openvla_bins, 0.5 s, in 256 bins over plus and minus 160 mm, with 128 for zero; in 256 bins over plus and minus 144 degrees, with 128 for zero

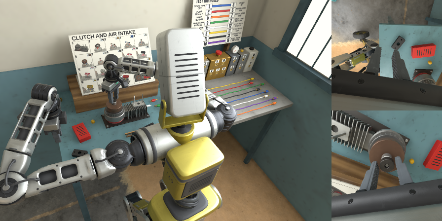R -263 -61 1173, -10 73 68, -43 58 -69, 34. L -410 98 884, -10 73 68, -25 -68 69, 23. Base. Camera 1696, 10 -72 -68

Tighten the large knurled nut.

128 128 128 133 88 91 79 128 128 128 128 128 128 53 128 128 128
